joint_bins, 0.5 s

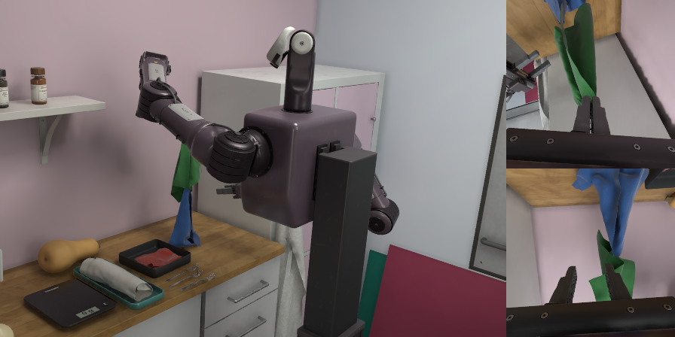R joints -32 20 0 131 -1 -23 18, 491 -226 1096, 95 13 -27, -13 99 0, 40. L joints 106 -1 -88 40 -68 38 33, 622 -136 1315, 2 -67 -74, 92 -27 27, 2. Torso joints 878. Base. Camera -739 1156 1708, 60 -75 -27, -77 -64 6

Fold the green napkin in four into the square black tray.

128 128 128 128 128 128 128 92 127 130 130 132 128 126 129 7 128 128 128 128
